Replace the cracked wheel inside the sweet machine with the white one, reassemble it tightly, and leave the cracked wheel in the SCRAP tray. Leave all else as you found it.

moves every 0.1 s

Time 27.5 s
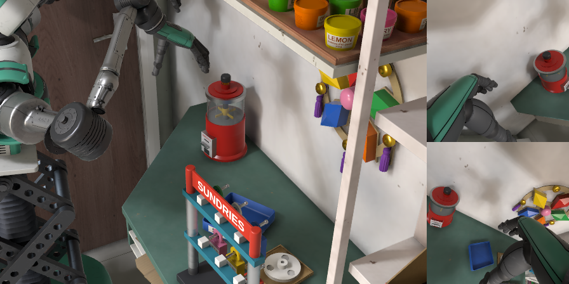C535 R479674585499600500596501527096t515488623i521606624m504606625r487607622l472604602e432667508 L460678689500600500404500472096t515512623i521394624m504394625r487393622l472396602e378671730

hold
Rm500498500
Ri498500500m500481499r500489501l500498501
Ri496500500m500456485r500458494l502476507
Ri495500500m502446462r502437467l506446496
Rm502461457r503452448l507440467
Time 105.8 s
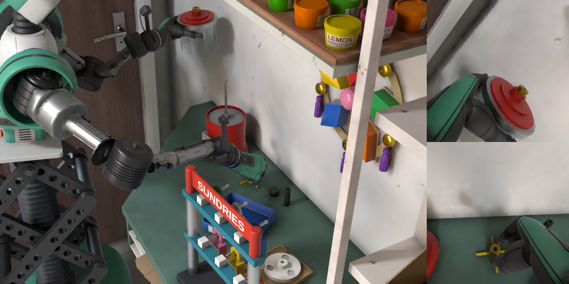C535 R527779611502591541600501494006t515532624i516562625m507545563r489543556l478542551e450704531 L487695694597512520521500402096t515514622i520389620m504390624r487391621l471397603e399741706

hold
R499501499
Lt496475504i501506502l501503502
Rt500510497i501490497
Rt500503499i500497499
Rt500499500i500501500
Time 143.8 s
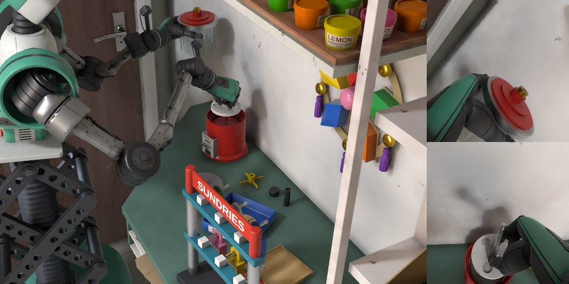C535 R509741652499591541600500502009t515530624i515563626m507545562r490543556l478542551e451725557 L487695694597513520521500402096t514515622i520389620m503390625r487391621l471396603e399741706

R500535499
R499525499
R499516500
R499511500
R500504500
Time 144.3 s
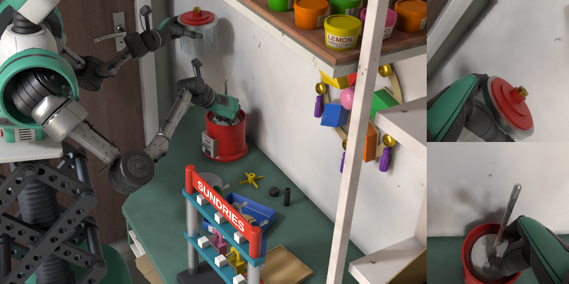C535 R509754652499591541600500502009t516530624i515563626m507545562r490543556l478542551e447730556 L487695694597512520521500402096t514515622i520389620m503390625r487391621l471396603e399741706

hold
hold
Rt500511497i502488496
Rt500504499i501496499
Rt500499500i500501500
Ri500501500
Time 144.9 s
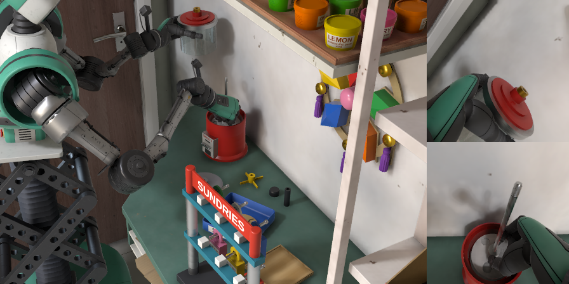C535 R509754651499591541600500502012t515528625i515565626m507545562r490543556l478542551e447730556 L487695694597512520521500402096t514515622i520389620m503390625r487391621l471396603e399741706

Rt500498500i499502500
Rt500498500i499502500
Rt500495500i500506500m500500502r500499501l500499501
Rt500490500i500510500r500499502
Rt500486500i500513499m500499507r500499505l501498505
Rt500491500m500500506r500497505l501499504
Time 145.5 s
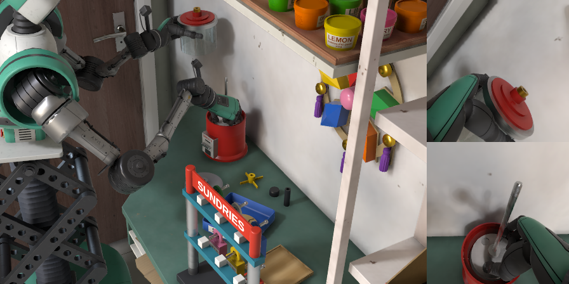C535 R509754651499591541600500502027t515518625i515575626m507545566r490542558l478540553e447730556 L487695694597512520521500402096t514515622i520389620m503390625r487391621l471396603e399741706

Rm499500506r500498506
Rm499499505r500499505l501499503
Rm500499504
Rr500500502l501499502
Rl500500502
hold
R499497499
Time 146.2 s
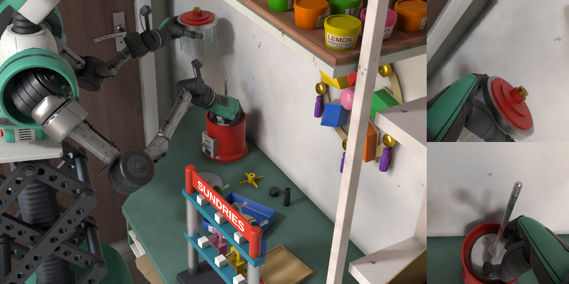C535 R509754651499591541600500502033t515513625i515580625m506544574r490540566l479539559e447730556 L487695694597512520521500402096t514515622i520389620m503390625r487391621l471396603e399741706

R499489499e505495499
R499480498e507492499
R500476493
R499479485
R497486473500501500500
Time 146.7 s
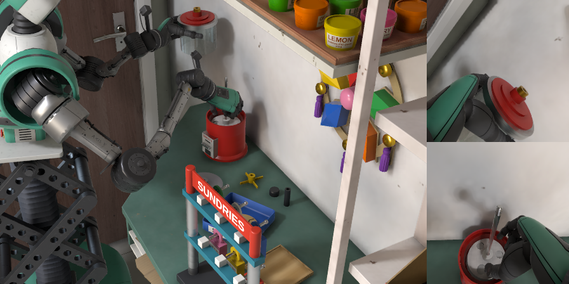C535 R509745648500591541600499502033t515513625i515580625m506544574r490540566l479539559e449727554 L487695694597512520521500402096t514515622i520389620m503390625r487391621l471396603e399741706

R493495464500502500500
R487505457500503500500
R482514454500504500500
R479522454500506501500e472494454
R479526457500506501500
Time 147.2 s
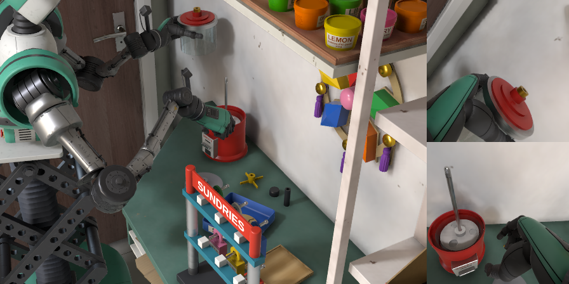C535 R501751626503591541600500494033t515513625i515580625m506544574r490540566l479539559e439726534 L487695694597512520520500402096t514515622i520389620m503390625r487391621l471396603e399741706

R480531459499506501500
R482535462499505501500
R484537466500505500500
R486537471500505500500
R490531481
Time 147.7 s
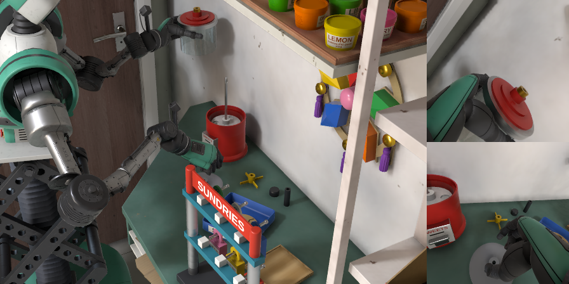C535 R493767610506591540599500486033t515513625i515580625m506544574r490540566l479539559e424720518 L487695694597512520521500402096t514515622i520389620m503390625r487391621l471396603e399741706

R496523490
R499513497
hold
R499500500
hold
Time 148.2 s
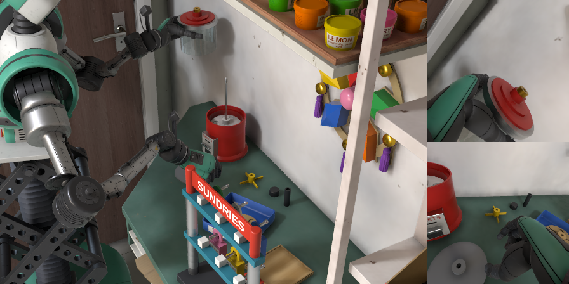C535 R492773607506591540599500485033t515513625i515580625m506544574r490540566l479539559e422721517 L487695694597512520521500402096t514515622i520389620m503390625r487391621l471396603e399741706

hold
hold
hold
R499499501
R497499505500498500500
R494499511500494500500
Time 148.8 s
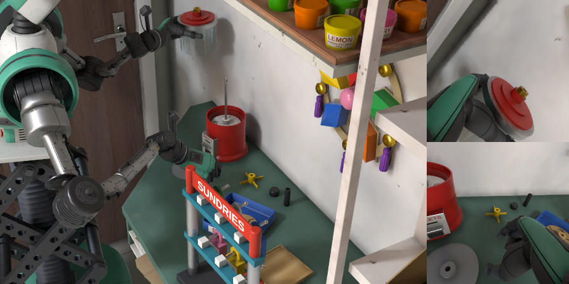C535 R492773608505591540599500486033t515513625i515580625m506544574r490540566l479539559e422721517 L487695694597512520521500402096t514515622i520389620m503390625r487391621l471396603e399741706

R490500517500489500500e505500503 Lt500473504i500505501m503514501r500508502
R487500522500486500500e507501504
R486499525500485499500e507503506
R485499526500485499500
R486499525500485500500
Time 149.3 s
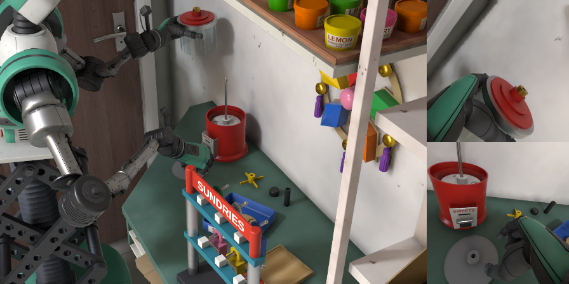C535 R486773619497592540600500509033t515513625i515580625m506544574r490540566l479539559e425723520 L487695694597512521521500402096t514513622i520388619m503389624r486390620l470396602e399741706

R487500522500486500500 Lm503516502
R490499517501489500500
R493500512501493500500
R497499506500496500500
hold
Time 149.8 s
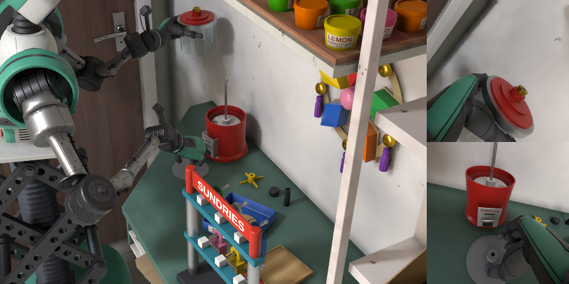C535 R481773627490591539597500525033t515513625i515580625m506544574r490540566l479539559e428724523 L487695694597512520521500402096t514513622i520388619m503389624r486390620l470396602e399741706

R499500500
hold
R499501499t500503500i501497500 Lt498475504i501506503l501503502
R499506499t500508500i501491500
R499512499t500512500i500488500
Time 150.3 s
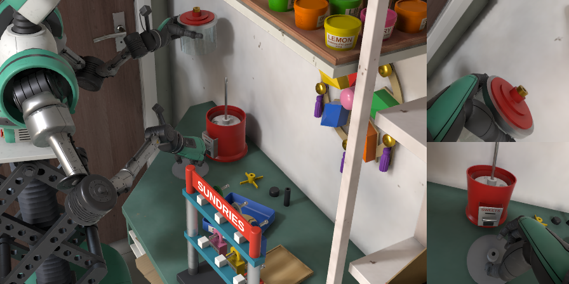C535 R481774627489591539597500526031t515515625i515578625m506544574r490540566l479539559e427725523 L487695694597512520521500402096t514513622i520388620m503389624r486390620l471396602e399741706

R499515499t500511500i500489500 Ll501505503
R499513499t500511500i500489500
R499508499t500511500i501489501
Rt500503500i500496500
Rt500504498i501495498m500500499r500500499l500501499 Ll501503502
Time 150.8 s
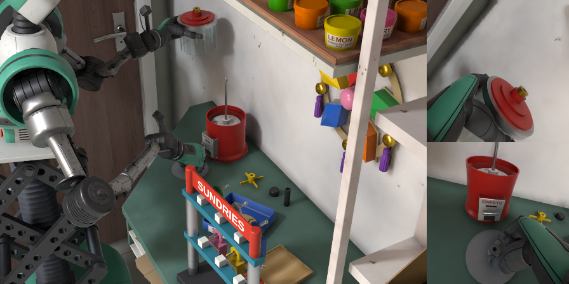C535 R481779627490591539597500526010t516529625i515564627m506544574r490540566l479539559e426726524 L487695694597512520521500402096t513514622i520389620m503390625r487391621l471396603e399741706

Rt500510496i501490495m500500497r500500497l501501498
R500500500t501513495i502488495l501501497
Rm500500497r500500497
Rt501514496i502487496m500500497r500500497l500500498
Rt501513497m500500497r500500497l500500498
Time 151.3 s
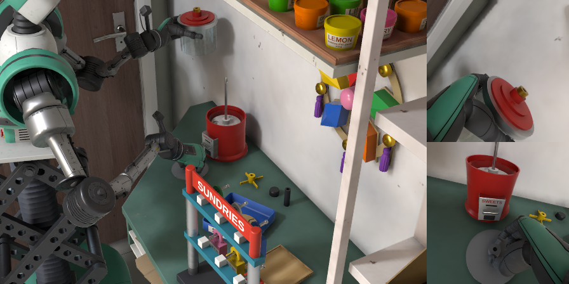C535 R481780627489591539597500526008t515530624i516563625m507544570r490540562l479540556e426726524 L487695694597512520521500402096t513514622i520389620m503390625r487391621l471396603e399741706

Rm500500497r500500497l500500498
Lt501474504m503514501l500503502
Ri502486496m500500497r500501497l500501498
hold
Rm500500497l500501498
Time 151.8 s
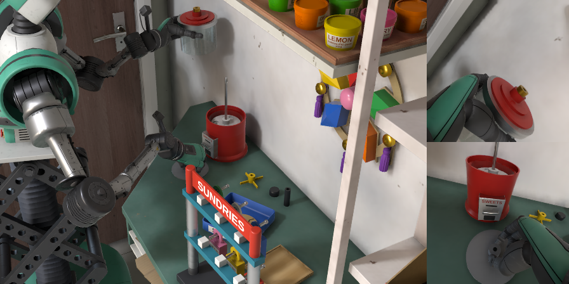C535 R481779627489591539597500526008t515530624i515563625m507544565r490541558l478541553e426726524 L487695694597512520521500402096t515513622i520388620m503390625r487390621l471396603e399741706

Rr500501499
hold
R501499499m500501499r499501499l500501499 Lt498475504m503516502
hold
hold
R499500500r500501499
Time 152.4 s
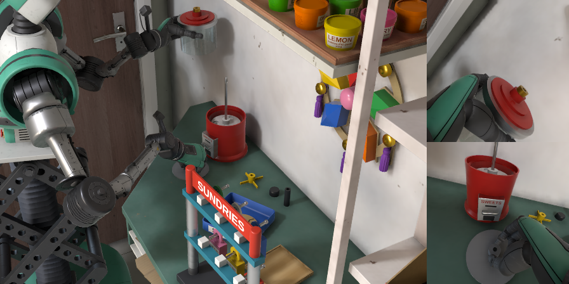C535 R481779626489591539597500526009t515530624i515563625m507545563r490542556l478542551e426726524 L487695694597512520521500402096t514514622i520388620m503390625r487390621l471396603e399741706

hold
R499496500
R499489500
R500478500
R499467500
R499457499500501500500
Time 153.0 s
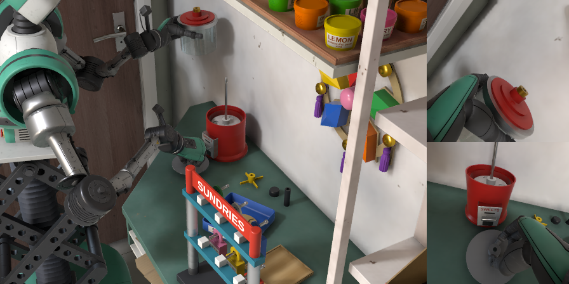C535 R481774626490591539597500526009t515530624i515563625m507545563r490543556l478542551e428724523 L487695694597512520521500402096t514514622i520388620m503390625r487391621l471396603e399741706

R499449499500502500500
R499444500500503500500e513483497
R498442500500503500500
R499442499500503500500
R499443499500504500500
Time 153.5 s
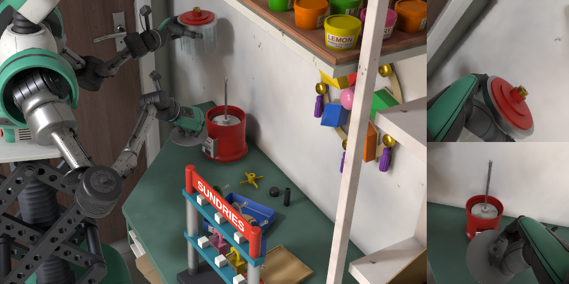C535 R481747626492591540598500521009t515530624i515563625m507545563r490543556l478542551e433716522 L487695694597512520521500402096t514514622i520388620m503390625r487391621l471396603e399741706

R499442501500504500500
R500442502500504500500
R505444505500504501500
R511447510500505501500
R520454519500505500500
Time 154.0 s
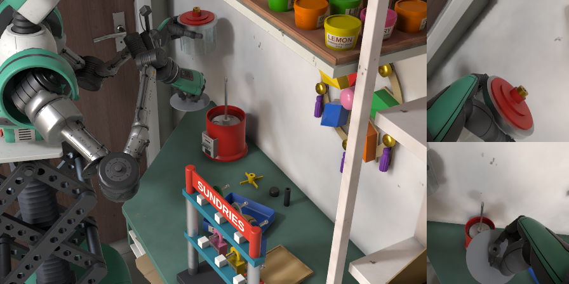C535 R484716628495591540599500513009t515530624i515563625m507545563r490543556l478542551e446713532 L487695694597512521521500402096t514514622i520388620m503390625r487391621l471396603e399741706

R529465527500505500500
R536478533500505500500
R539489536501505500500
R539498536501505499500e517491537
R535504532500504499500
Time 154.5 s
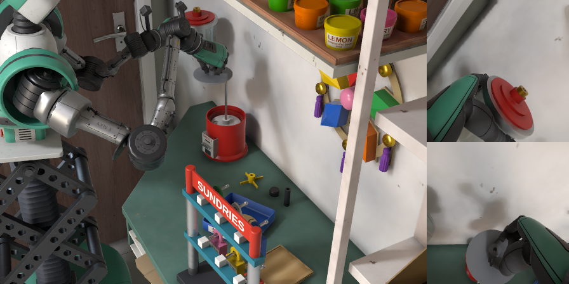C535 R501706644497591541600501504009t515530624i515563625m507545563r490543556l478542551e459708554 L487695694597513521521500402096t514514622i520388620m503390625r487391621l471396603e399741706

R527509523500503499500
R516514514
R507514505
R502508501
hold
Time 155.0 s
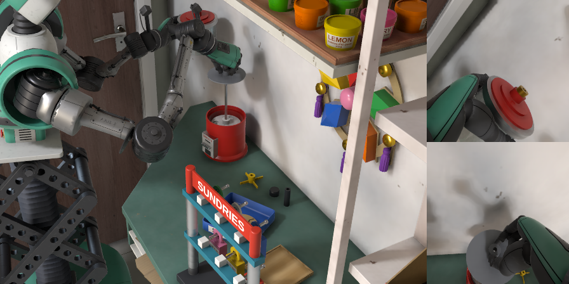C535 R510711651499591540600500502009t515530624i515563625m507545563r490543556l478542551e461708560 L487695694597512520521500402096t514514622i520388620m503390625r487391621l471396603e399741706

R499500499
hold
R499501500
R499502501
R498503502
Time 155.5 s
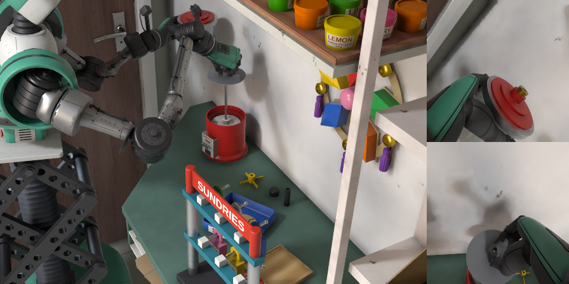C535 R509712651499591541600500502009t515530624i515563625m507545563r490543556l478542551e461709560 L487695694597512520521500402096t514514622i520388620m503390625r487391621l471396603e399741706

R499503501
R499504501
R499504500 Lt498475504l501503502
R499504499
R499504499
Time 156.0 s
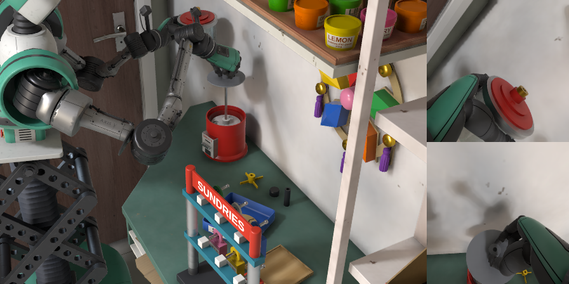C535 R509714652499591541600500502009t515530624i515563625m507545563r490543556l478542551e460710560 L487695694597512520521500402096t513514622i520388620m503390625r487391621l471396603e399741706

R500503499
hold
R499500500
hold
R499499500
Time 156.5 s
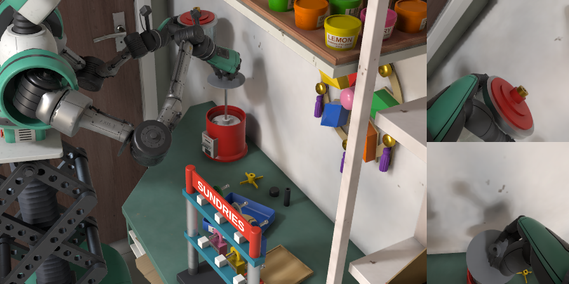C535 R509715652499591541600500502009t515530624i515563625m507545563r490543556l478542551e460711559 L487695694597512520521500402096t514514622i520388620m503390625r487391621l471396603e399741706

R500504499
R499514499
R499526499
R499534500t503513496
R499540500
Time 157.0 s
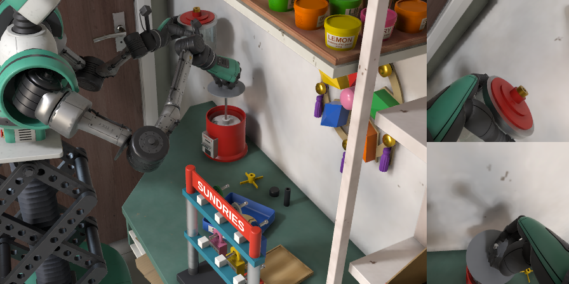C535 R509725652499591541600500502009t515530624i515563625m507545563r490543556l478542551e458715558 L487695694597512520521500402096t514514622i520388620m503390625r487391621l471396603e399741706

R499542500e490515491
R500541499e490513492
R500539499e490512494
R499532499e491511496
R499523500e494508497
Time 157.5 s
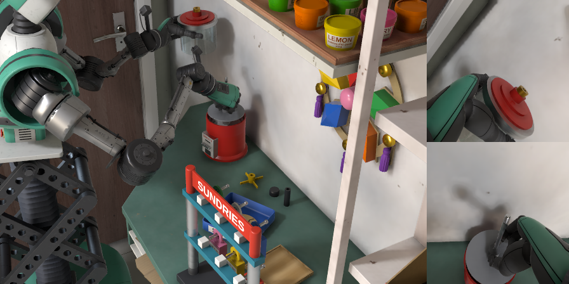C535 R509743652499591540600500502009t516530624i515563625m507545563r490543556l478542551e453722554 L487695694597512520521500402096t514514622i520388620m503390625r487391621l471396603e399741706

R499515500
R500510500500501500500
R500506500
R499502500
Lm502515501r501509503
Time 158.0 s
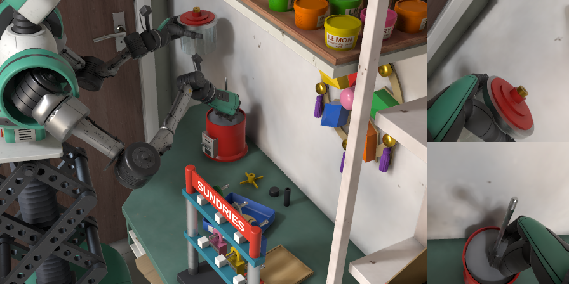C535 R509750652499591541600500501009t516530624i515563625m507545563r490543556l478542551e451723554 L487695694597512520521500402096t514514622i520388620m503390625r487391621l471396603e399741706

hold
Rt500513497
Rt500507498i501493498 Lr500511503
Rt501500500i500500501
Rt500499500i500501500
Rt500499500i500501500
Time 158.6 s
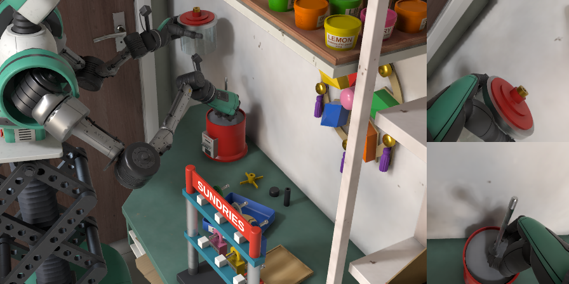C535 R509750652499591541600500501012t516528624i515565626m507545563r490543556l478542551e451723554 L487695694597512520521500402096t514514622i520388620m503390625r487391621l471396603e399741706

Rt500498500i500502499
Rt500497500i500503500
Rt500492500i500509500m500499504r500500503l501498503
Rt499487500i500512500m500499506r500499504l500499503
Rt499488500i500509500m500500506r500498507l501497504
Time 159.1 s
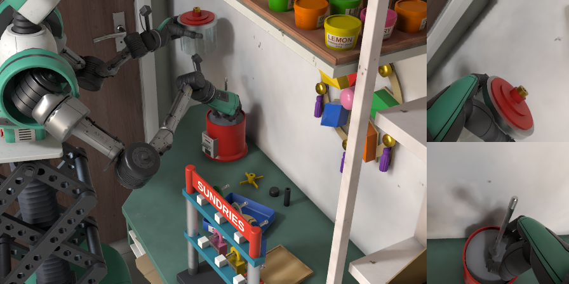C535 R509750652499591541600500501023t516520624i515574625m507544567r490542558l478541553e451723554 L487695694597512520521500402096t514514622i520388620m503390625r487391621l471396603e399741706

Rt499493500m499500506r500499504l501499505
Rm499499505r500500504
Rr500500502l500500503
Rm500500502r500500502
Rr500500502l500500501
R499494499t500501500l500500501
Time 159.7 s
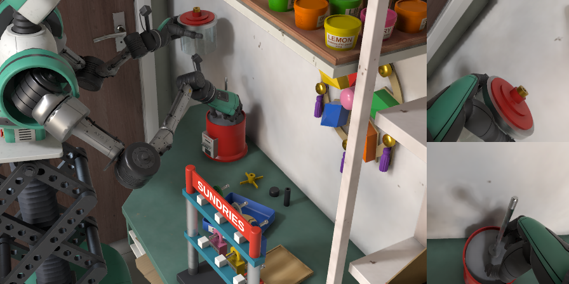C535 R509750652499591541600500501032t515513624i515578625m506544574r490541565l478539559e451723554 L487695694597512520521500402096t514514622i520388620m503390625r487391621l471396603e399741706

R499485499r500499501
R500480493t500502500
R500482482
R501487470
R502492460
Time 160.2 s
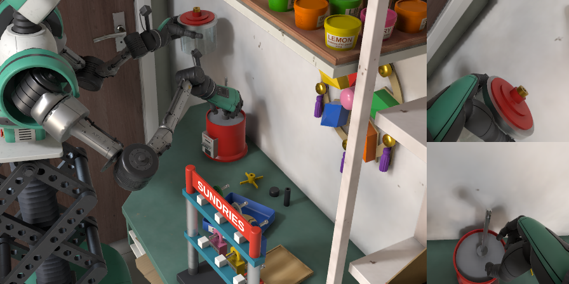C535 R509742643500591541600500501031t515515624i515578625m506544574r490540566l478539559e451721549 L487695694597512520521500402096t514514622i520388620m503390625r487391621l471396603e399741706

R507501457e488491464
R513515460500501500500e487494468
R518526465500502500500e487498476
R521533468500503500500e488501483
R523534468500504500500
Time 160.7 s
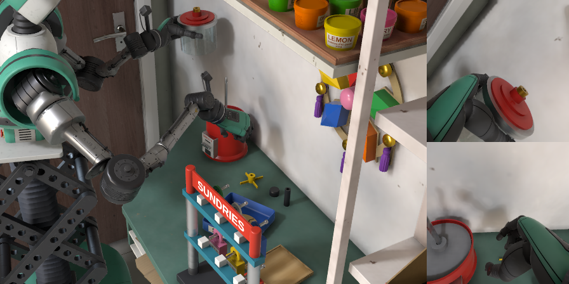C535 R517753625501591541600500498030t515515624i515578625m506544574r490540566l478539559e445719535 L487695694597512520521500402096t514514622i520388620m503390625r487391621l471396603e399741706

R523535468
R521534470500503499500
R519534473500503499500
R514531481
R508525489500501500500
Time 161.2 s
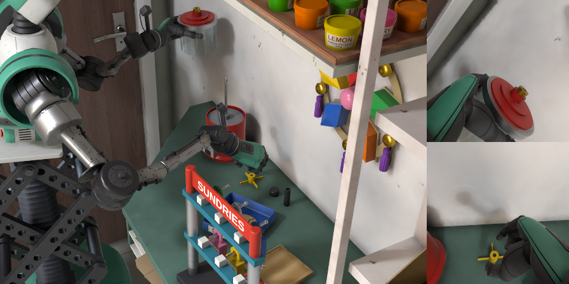C535 R526769612502591541600500494030t515515624i515578625m506544574r490540566l478539559e441721532 L487695694597512520521500402096t514514622i520388620m503390625r487391621l471396603e399741706

R503516496500501500500
R500507498
R499501500
hold
hold
R500503500500503500500t500505500i500495500
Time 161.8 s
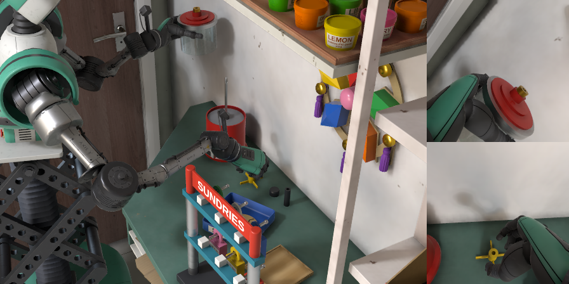C535 R527773611503591541600500493030t515515624i515578625m506544574r490540566l478539559e440722533 L487695694597512520521500402096t514514622i520388620m503390625r487391621l471396603e399741706

R500507500500506500500t500511500i500489500 Lt499475505i501505502m502515502r500510502
R499512500501506500500t500511500i500488500
R499514500501504500500t500511500i500488500
R499511499500502500500t500510500i501488500 Lr501507502l500502501
Rt500510500i500495500
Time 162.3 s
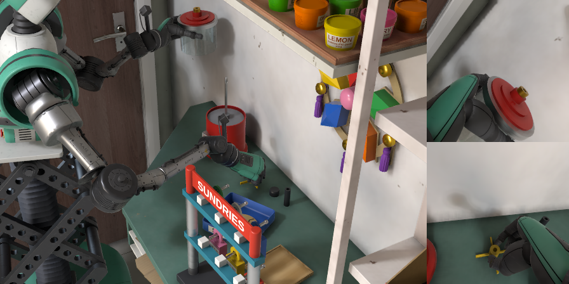C535 R527779611506591541599500486008t515530624i515562626m506544574r490540566l478539559e439725535 L487695694597512520521500402096t513516621i520389621m503391625r487392621l471397603e399741706

Rt500499499
Rt500504498i501493497m500500499r500500499l501500499
R500500500t501509496i502487495m500500497r500500497l501500497
Rt501514496i502487495
Rm500500497r500500497l501500497
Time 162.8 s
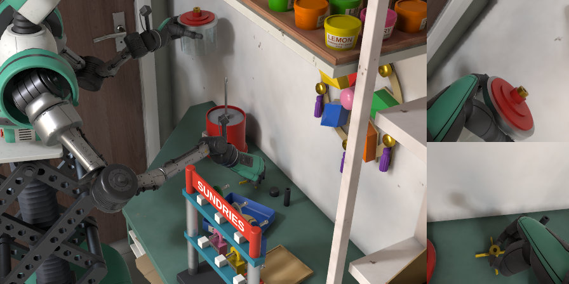C535 R527779611506591541599500486007t515530624i516559625m506544572r490540564l479539557e439725535 L487695694597512520521500402096t513516621i520389621m503391625r487391621l471397603e399741706

Rt501514496m500500497r500500497
Ri502488496m500500497l501501498
Rm500500497r500500497l500500498
Lt500473505i501504501r500508502
Rm500500497r500501497l500500498
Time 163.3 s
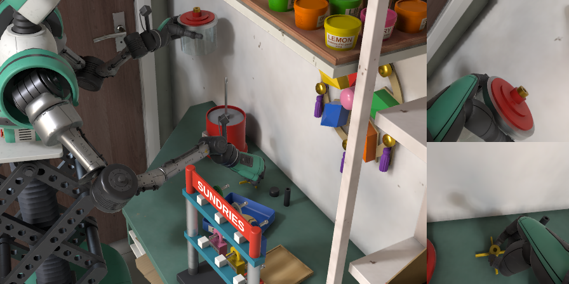C535 R527779611506591541599500486006t515530624i516559625m506544568r490540559l479539554e439725535 L487695694597512520521500402096t514515621i520389620m503391625r487391621l471397603e399741706

R499498500
R499493500m500500497l500501498
R499485500
R499473500m500501497r500501499l500501499e504489494
R499463501e506486493
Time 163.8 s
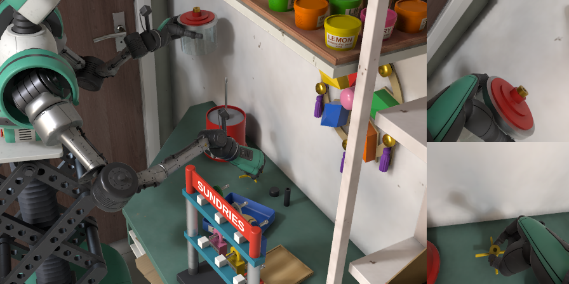C535 R527771611506591541599500486007t515530624i516560625m506545563r490541557l478541551e440723533 L487695694597512520521500402096t514515622i520389620m503391625r487391621l470397603e399741706

R497453505e508485494
R495448509500498500500r499501499l500501500
R493446513500497500500
R492446516500497500500
R491447518500497500500
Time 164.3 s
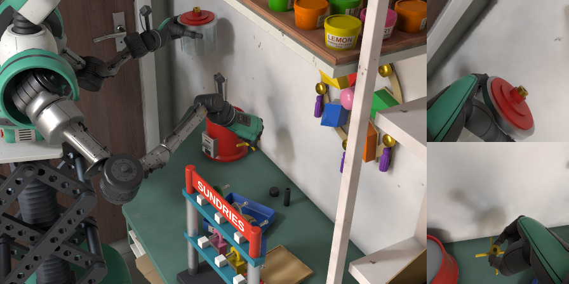C535 R524745617505591541599500489007t515530624i516560625m506545562r490542556l478542551e445717533 L487695694597512520521500402096t514515622i520389620m503391625r487391621l470397603e399741706

R491447518500497500500
R491447518500496500500
R490447519500496500500e517484515
R490448521500496500500e518483518
R489449523500497500500e519483522
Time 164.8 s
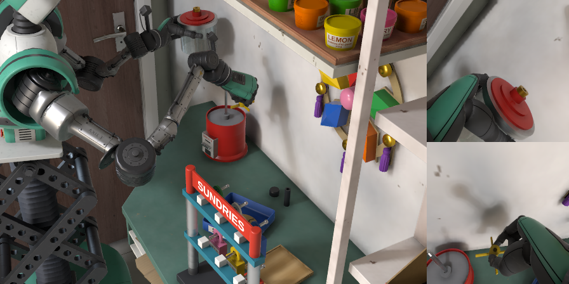C535 R520719627502591541600500495007t515530624i516560625m506545562r490542556l478542551e453710540 L487695694597512520521500402096t514515622i520389620m503391625r487391621l470397603e399741706

R486455528500497501500
R484461532500497501500
R484474534500497500500
R485486533500497500500
R485498533500497500500
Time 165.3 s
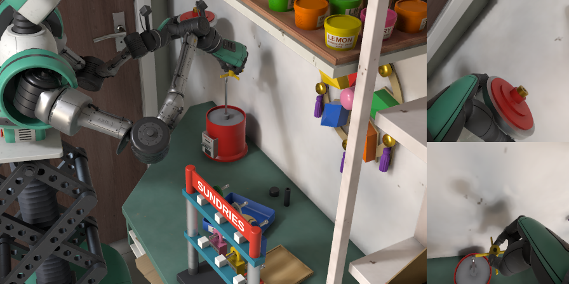C535 R513705643500591541600500500007t515530624i516560625m506545562r490542556l478542551e461704553 L487695694597512521521500402096t514515622i520389620m503391625r487391621l470397603e399741706

R485505531
R489512523
R494514512501499500500 Lt498473505l501501501
R498511504
hold
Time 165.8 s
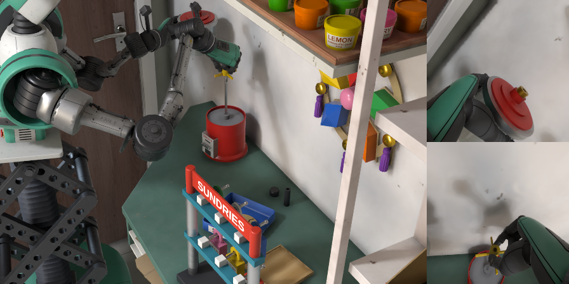C535 R509710652499591541600500502007t515530624i516560625m506545562r490542556l478542551e461707560 L487695694597512520521500402096t513515622i520389620m503390625r487391621l471396603e399741706

Lt500473505l501503502
hold
hold
R499501499
R500504499
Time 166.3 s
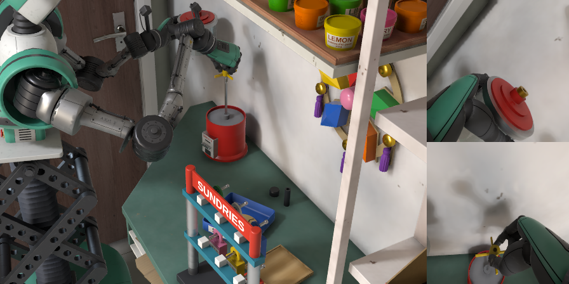C535 R509711652499591541600500502007t515530624i516560625m506545562r490542556l478542551e461707559 L487695694597512520521500402096t513515621i520389620m503391625r487391621l471396603e399741706

R500506499
R500506500 Lt501473505l500502501
R499505500
R499505500
hold
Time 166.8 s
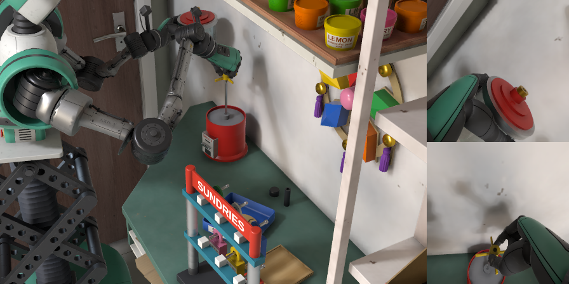C535 R510714652499591541600500502007t515530624i516560625m506545562r490542556l478542551e461709559 L487695694597512520521500402096t514515622i520389620m503391625r487391621l471397603e399741706

hold
hold
R499511500e498502495
R499524499
R499537499
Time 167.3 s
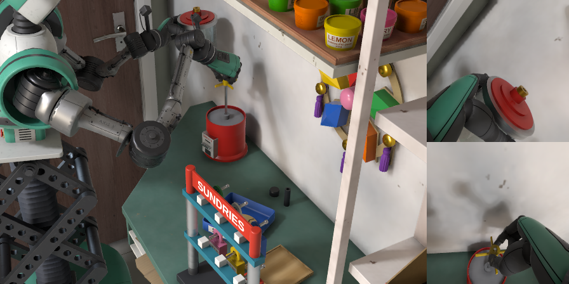C535 R510720652499591541600500502007t515531624i516560625m506545562r490542556l478542551e460710557 L487695694597512520521500402096t514515622i520389620m503391625r487391621l471397603e399741706

R499543499
R499546499
R499544499
R499535499
R500525499e495507496
